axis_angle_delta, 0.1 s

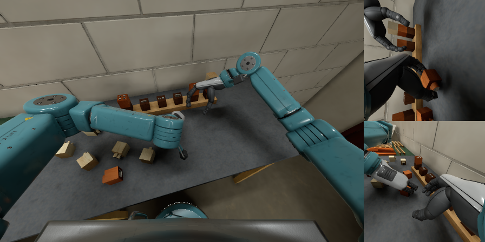R 507 -62 102, -44 30 -85, 56 83 1, 59, tips 15 10 125, 22 83 125, 4 84 126. L 459 54 37, 27 45 -85, -86 52 0, 63, tips 15 -5 125, 21 -83 126, 4 -84 125. Base. Camera 165 0 459, 61 0 -79, 0 -100 0

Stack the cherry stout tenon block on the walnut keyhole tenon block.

right position: 0.0 0.9 -0.2; rotation: 0.00 1.00 0.00 0.5; gripper: 5.9; thumb: 0.0 0.1 0.0; index: 0.0 0.0 0.0; middle: 0.0 0.0 0.0
left position: -1.5 -0.2 2.2; rotation: -0.34 0.23 -0.91 4.4; gripper: 6.8; thumb: 0.0 0.0 -0.1; index: 0.0 -0.5 0.0; middle: 0.0 -0.4 0.0
base: 0.0 0.0 0.0
